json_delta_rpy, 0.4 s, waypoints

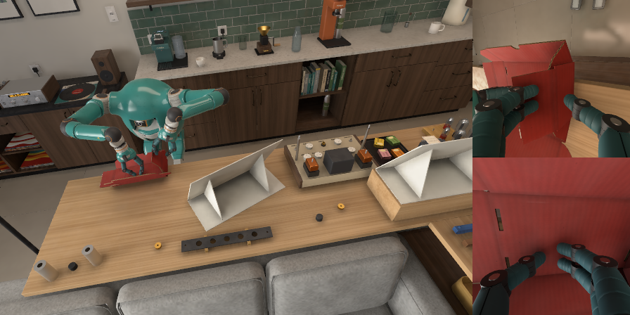R 558 61 892, 11 19 -98, -29 95 15, 15, tips 0 -16 145, 12 16 147, -12 16 147. L 495 197 962, 10 -46 -88, -7 88 -47, 33, tips 0 26 145, 12 -25 147, -12 -25 146. Base. Camera 1511 638 1854, -73 -5 -68, 0 100 -7

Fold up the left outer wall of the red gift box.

{"right": {"position": {"x": 2.7, "y": -1.1, "z": -16.6}, "rotation": {"roll": 0.2, "pitch": 0.5, "yaw": 0.1}, "grip": 0.25, "thumb": {"thumb_x": 0.0, "thumb_y": -15.9, "thumb_z": 5.0}, "index": {"index_x": 0.0, "index_y": -0.1, "index_z": 0.0}, "middle": {"middle_x": 0.0, "middle_y": 0.5, "middle_z": -0.1}}, "left": {"position": {"x": 17.7, "y": -18.1, "z": -34.4}, "rotation": {"roll": 23.1, "pitch": 5.3, "yaw": 0.9}, "grip": 0.27, "thumb": {"thumb_x": 0.0, "thumb_y": 0.2, "thumb_z": 0.1}, "index": {"index_x": 0.0, "index_y": 0.1, "index_z": 0.0}, "middle": {"middle_x": 0.0, "middle_y": -2.3, "middle_z": 0.9}}, "base": {"forward": 0.1, "left": -0.1, "turn_left": 0.0}}
